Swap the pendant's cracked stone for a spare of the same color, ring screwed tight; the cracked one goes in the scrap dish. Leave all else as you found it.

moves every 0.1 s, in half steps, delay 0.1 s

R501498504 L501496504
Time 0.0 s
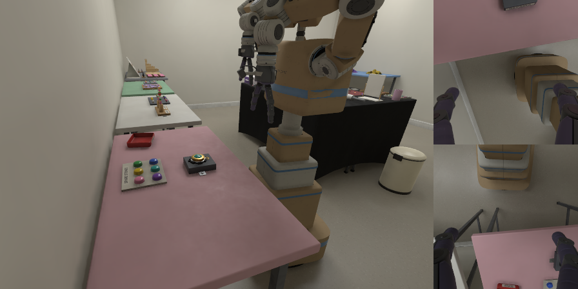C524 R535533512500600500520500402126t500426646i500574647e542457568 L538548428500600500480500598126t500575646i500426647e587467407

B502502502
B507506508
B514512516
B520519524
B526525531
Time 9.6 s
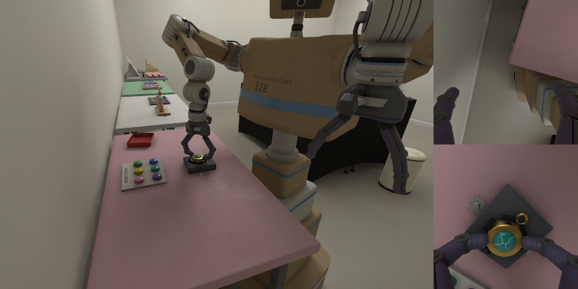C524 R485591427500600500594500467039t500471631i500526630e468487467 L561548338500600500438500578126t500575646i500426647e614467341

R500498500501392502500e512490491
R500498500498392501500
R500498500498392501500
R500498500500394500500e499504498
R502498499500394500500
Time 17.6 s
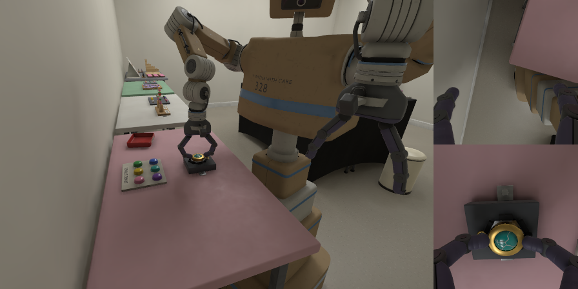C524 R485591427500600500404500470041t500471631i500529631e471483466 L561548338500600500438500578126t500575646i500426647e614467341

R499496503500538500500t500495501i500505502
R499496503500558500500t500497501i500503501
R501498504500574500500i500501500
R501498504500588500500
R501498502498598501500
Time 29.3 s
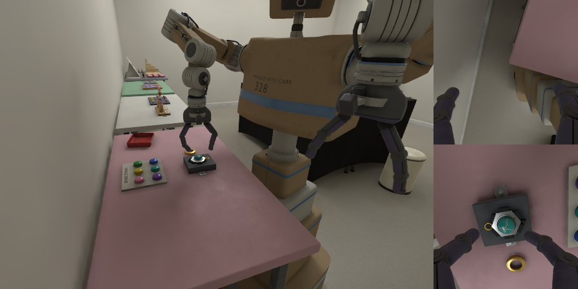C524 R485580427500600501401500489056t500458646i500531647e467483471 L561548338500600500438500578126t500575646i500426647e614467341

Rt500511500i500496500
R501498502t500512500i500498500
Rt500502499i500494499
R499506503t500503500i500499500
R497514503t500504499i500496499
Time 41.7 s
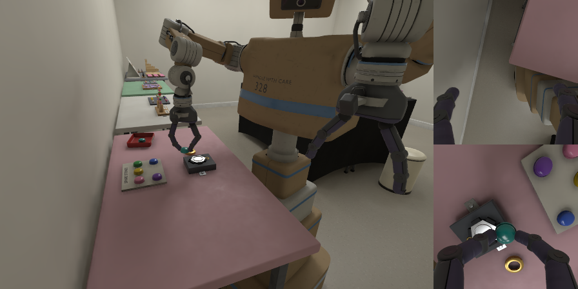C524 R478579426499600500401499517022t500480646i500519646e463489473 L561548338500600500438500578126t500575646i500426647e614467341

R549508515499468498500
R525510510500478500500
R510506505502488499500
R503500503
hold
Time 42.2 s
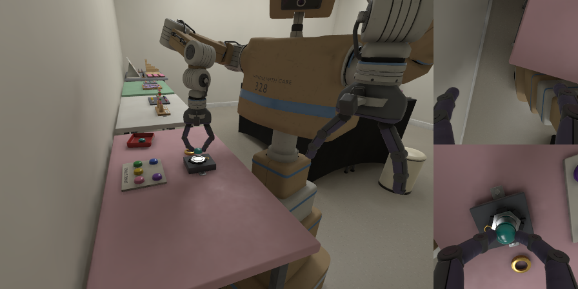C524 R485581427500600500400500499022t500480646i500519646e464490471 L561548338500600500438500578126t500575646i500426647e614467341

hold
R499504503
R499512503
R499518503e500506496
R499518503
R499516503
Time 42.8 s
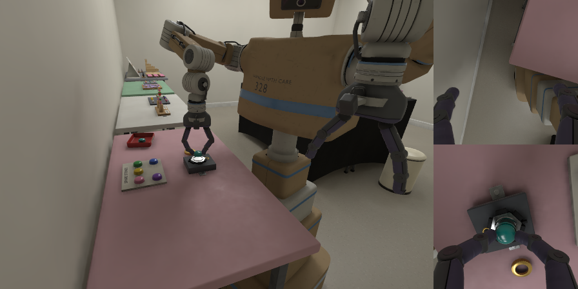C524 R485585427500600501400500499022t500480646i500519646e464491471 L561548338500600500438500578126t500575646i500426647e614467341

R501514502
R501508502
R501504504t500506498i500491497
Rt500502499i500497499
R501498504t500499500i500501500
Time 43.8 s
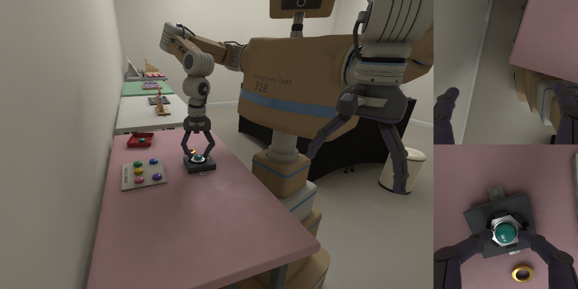C524 R485587427500600500400500499036t500473646i500526646e464493470 L561548338500600500438500578126t500575646i500426647e614467341

hold
hold
R501488502498494501500
R501478504498490501500
R500466506500484500500
R499460509500480500500
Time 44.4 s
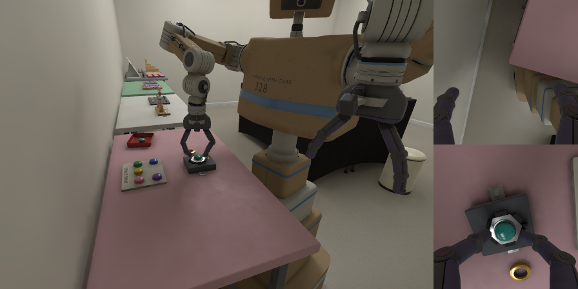C524 R485584428500600500400500494038t500472646i500527646e464490472 L561548338500600500438500578126t500575646i500426647e614467341

R496472512500482500500
R495486515500486500500
R498494511
R500496504
hold
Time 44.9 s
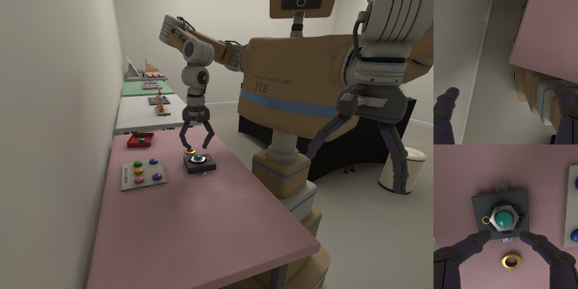C524 R484579430500600500402500482038t500472646i500527646e463487474 L560548338500600500438500578126t500575646i500426647e614467341

hold
hold
Rt500493502i500507502
Rt500482504i500522504
Rt500463502i500536502
Rt500464499i500539498
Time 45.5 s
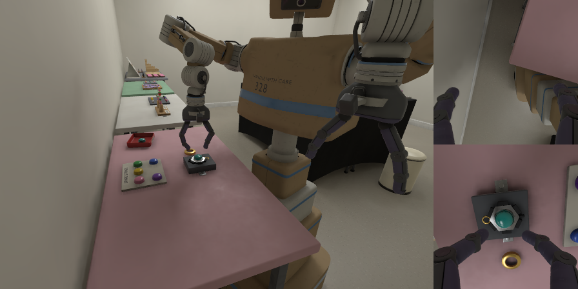C524 R484579430500600500402500482064t500460649i500540650e463487474 L561548338500600500438500578126t500575646i500426647e614467341

Rt500472496i500527496
Rt500487497
hold
hold
R498498511t500505500i500494500
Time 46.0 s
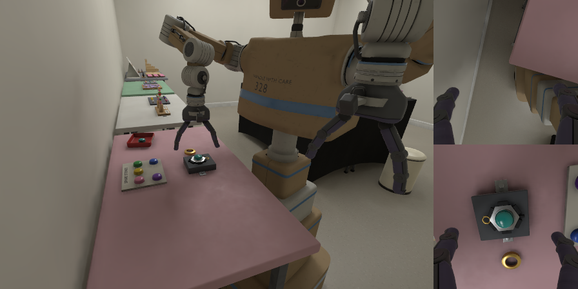C524 R484579430500600500402500482126t500425646i500573647e463487474 L561548338500600500438500578126t500575646i500426647e614467341

R493498522500502500500t500512500i500488500
R488498537t500512500i500488500
R481498550500504500500t500510499i500489499
R476502565t500507500i500489500
R472506573500504500500t500505500i500488500
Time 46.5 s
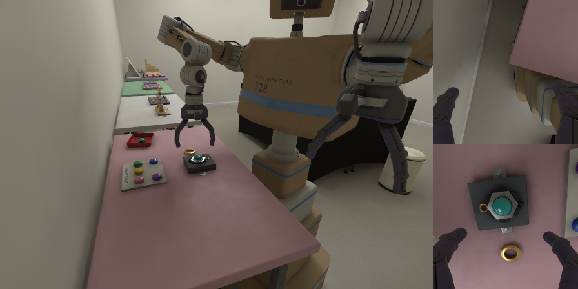C524 R481579438500600500401499484101t500440646i500558647e458487484 L561548338500600500438500578126t500575646i500426647e614467341

R474510572t500505500i500488500
R478512560502504499500t500506500i500488496
R484518547502504499500t500508499i500488490
R489522532t500508500i500490489
R496518517500502500500t500509497i500496493
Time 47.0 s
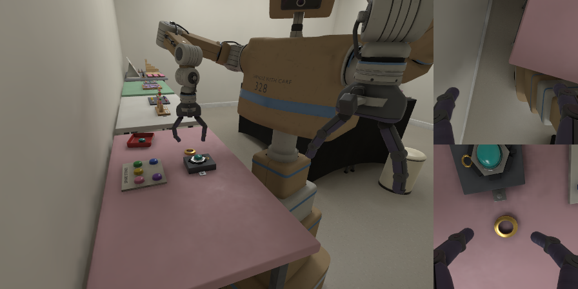C524 R475584454500600500401500487071t500450646i500538640e453491498 L560548338500600500438500578126t500575646i500426647e614467341

R500514506t500509494i500497494
R501506502500502500500t500508491
R501500502t500506493
Rt500504494
hold
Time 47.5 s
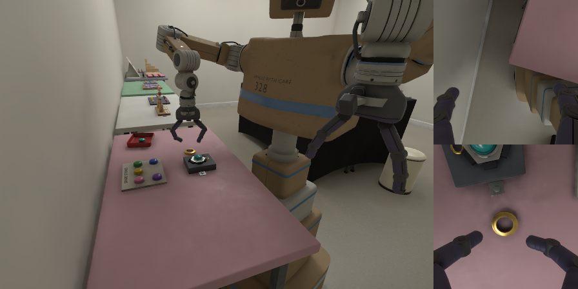C524 R474587455500600500401500489053t500463637i500533632e453492498 L560548338500600500438500578126t500575646i500426647e614467341

Rt500502496
Rt500501502i500497499
Rt500499502i500501500
R502498499t500501500i500499500
Rt500501497i500501501
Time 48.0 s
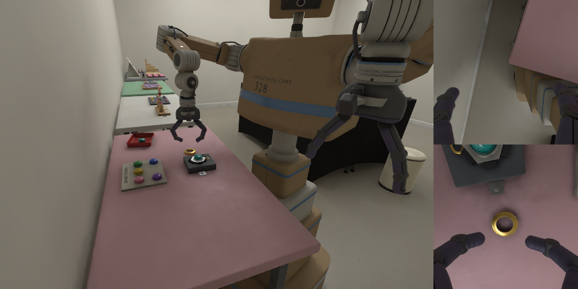C524 R474587455500600500401500489051t500464636i500532632e453492498 L560548338500600500438500578126t500575646i500426647e614467341

hold
Rt500500498
Rt500500499
R501502502
R501512502
R501524504
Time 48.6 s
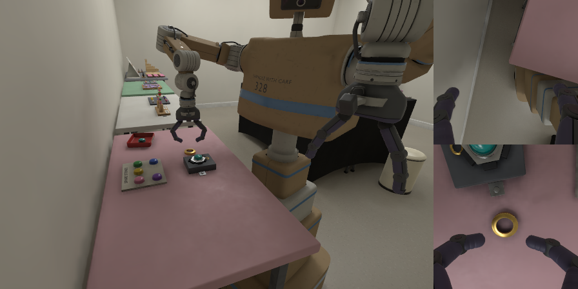C524 R474588455500600500401500489051t500466632i500533633e453493497 L560548338500600500438500578126t500575646i500426647e614467341

R501534504
R501536502
R501532502
R501526502e499514492
R503522501
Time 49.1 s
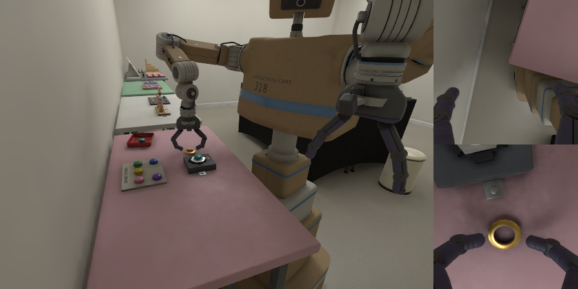C524 R474597455500600500401500489051t500466632i500533633e452500495 L560548338500600500438500578126t500575646i500426647e614467341

R501516502t500512498i500489498
R501508502
R501506502i500490498
Rt500498498i500497498
Rt500502497i500491496
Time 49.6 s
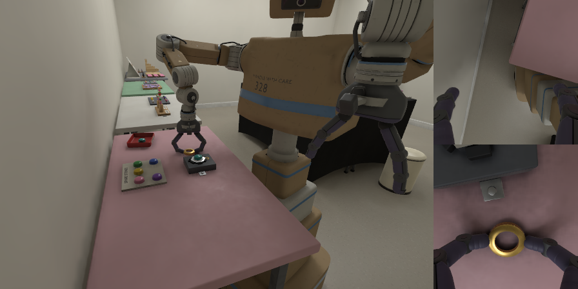C524 R474600455500600500401500489041t500472631i500529631e452501495 L561548338500600500438500578126t500575646i500426647e614467341

Rt500506496i500485494
R503500503t500508497
Rt500511497i500485495
hold
R501492502
R501480502t500510497
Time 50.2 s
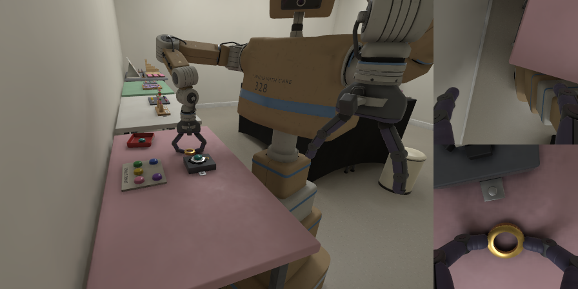C524 R474600455500600500401500489039t500472629i500528630e452501495 L560548338500600500438500578126t500575646i500426647e614467341

R504460499500498500500
R507440491500496500500
R514434469500496500500
R524444441500496500500
R532462421
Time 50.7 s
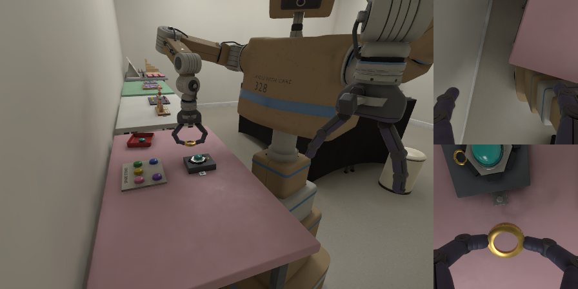C524 R477586448500600500401500486039t500472630i500528630e455492490 L560548338500600500438500578126t500575646i500426647e614467341

R536482415500496500500
R533496425500496500500
R527500438500496500500
R520502458
R512506476498498501500
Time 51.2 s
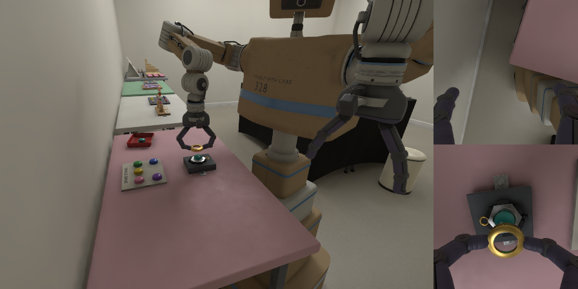C524 R485585429500600501402500483039t500472630i500528630e463492472 L561548338500600500438500578126t500575646i500426647e614467341

R505506490498498501500
hold
hold
hold
hold
R501504502
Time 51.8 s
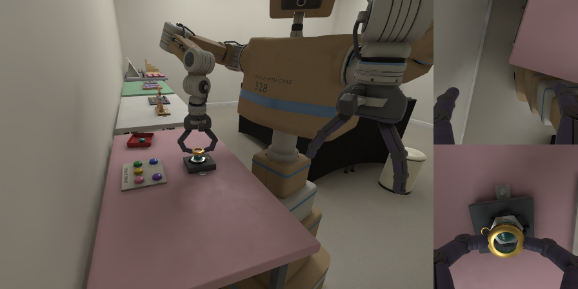C524 R485586427500600500402500482039t500472630i500528630e464493470 L561548338500600500438500578126t500575646i500426647e614467341

R499510503
R499514503
R501516502
R501516502
R501512502
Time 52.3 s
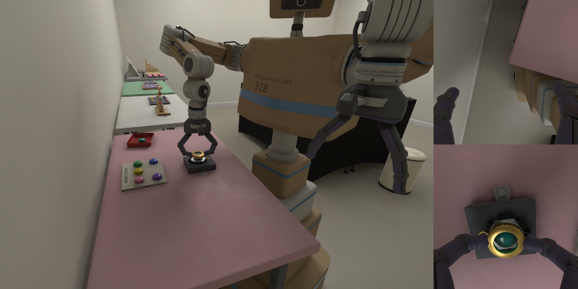C524 R485590427500600500402500482039t500472630i500528630e464496469 L561548338500600500438500578126t500575646i500426647e614467341

R501506502
R501502504
R501500504
hold
R501498502
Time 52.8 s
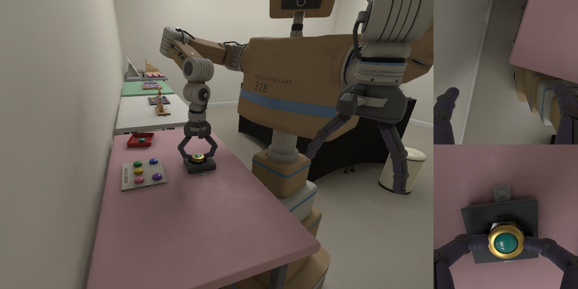C524 R485592427500600500402500482039t500472630i500528630e463497469 L561548338500600500438500578126t500575646i500426647e614467341

hold
R501498502500502500500
R501498502500510500500
R501500502500520500500
R501500502500532500500
R501498502500544500500e498500501
R499498503498562501500
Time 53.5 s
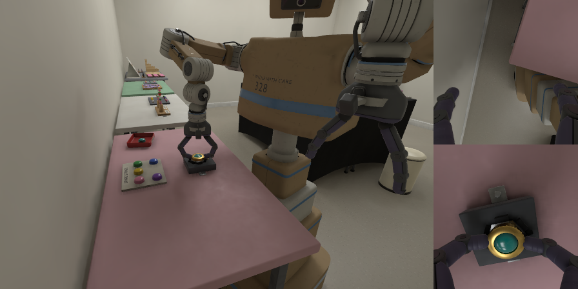C524 R485592427500600500400500501039t500472629i500528630e463497469 L561548338500600500438500578126t500575646i500426647e614467341

R499500503498576501500
R499500503500588500500e501508497
R499498503500598500500e503500497
R499498503500602500500
R499498503500604500500e503500497
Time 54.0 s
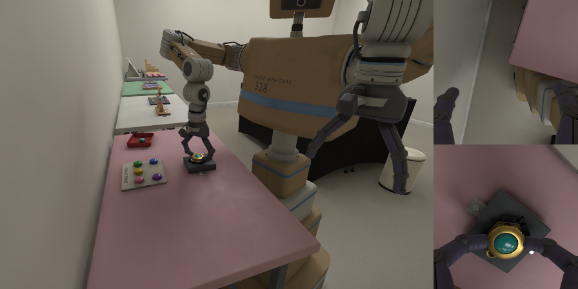C524 R485592427500600500430500572039t500472630i500528630e463499470 L561548338500600500438500578126t500575646i500426647e614467341

R499500503500606500500
R499500503500606500500e498502501
R499498503500606500500e500494500
R500498504500604500500
R501498504500602500500e496508501
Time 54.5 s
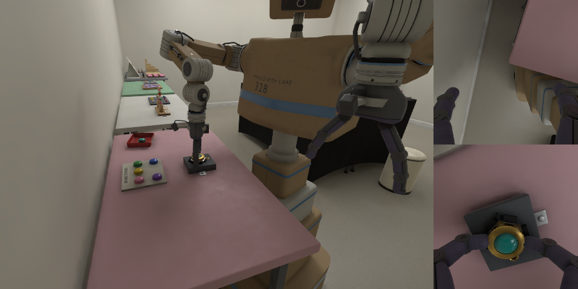C524 R485592427500600500522500598039t500472630i500528630e463499470 L561548338500600500438500578126t500575646i500426647e614467341

R500500504500604500500e500496500
R501500504500606500500
R501498504500606500500e498500501
R501498504500606500500e503500497
R501500504500602500500
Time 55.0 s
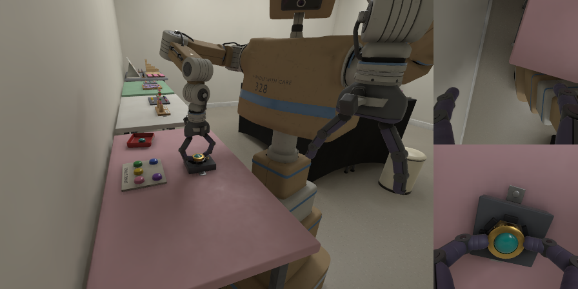C524 R485592427500600500593500536039t500472630i500528630e463498470 L560548338500600500438500578126t500575646i500426647e614467341

R501500502498606501500e498498501
R501498502498606501500
R501498504500602500500e501504497
R501500504499604498500e500498500
R501500502500606500500
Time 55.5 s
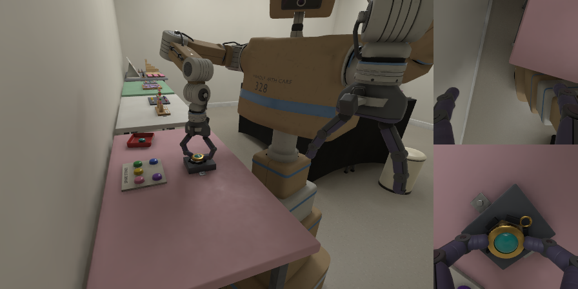C524 R485592427500600500582500442039t500472630i500528630e463498470 L561548338500600500438500578126t500575646i500426647e614467341

R501498502500604500500e501502497
R501500502499606498500e502496499
R501500502499602498500
R501498502500592500500
R501498502500578500500t500507498i500488497
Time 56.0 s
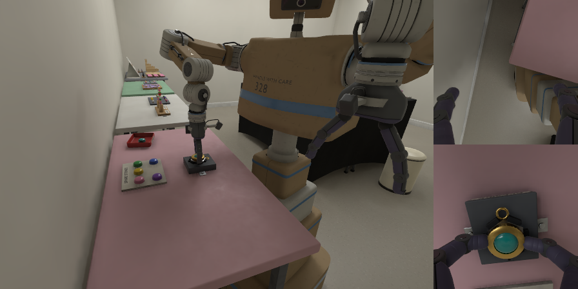C524 R485592427500600500498500400039t500472629i500528630e462500470 L561548338500600500438500578126t500575646i500426647e614467341

R501498502500558500500t500502499i500495499e501500497
R501496502500540500500t500499500i500501500e505484496
R501496502500512500500t500497500i500503500
R501496502500486500500t500497501i500504501
R501496502498464501500
